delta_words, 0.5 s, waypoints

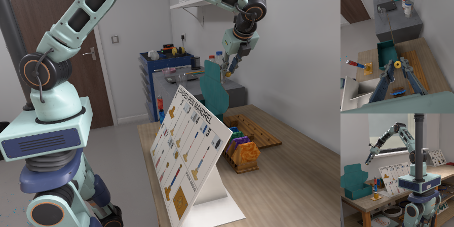R 205 202 873, -9 76 65, 97 -7 22, 22. Base. Camera 501, -4 39 92, 100 9 0

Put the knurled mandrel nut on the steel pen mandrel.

R left 184 down 2 away 24 tipnear 1 ccw 1 tipleft 2 close 22
